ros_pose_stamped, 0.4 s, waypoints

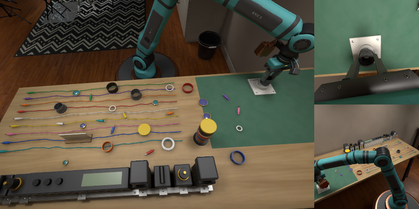R 444 684 831, 0 0 -100, 20 -98 0, 40. Base. Camera 961 160 1432, -52 -5 -85, -2 100 -5
pose: {position: {x: 0.4443, y: 0.6842, z: 0.8307}, orientation: {x: 0.995, y: 0.099, z: 0.000, w: 0.001}}
gripper: {position: 0.0399}
base: {forward: 0.0000, left: 0.0000, turn_left: 0.000}

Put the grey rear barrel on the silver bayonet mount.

pose: {position: {x: 0.4452, y: 0.6851, z: 0.8280}, orientation: {x: 0.897, y: -0.442, z: -0.001, w: 0.002}}
gripper: {position: 0.0301}
base: {forward: -0.0001, left: -0.0001, turn_left: 0.000}
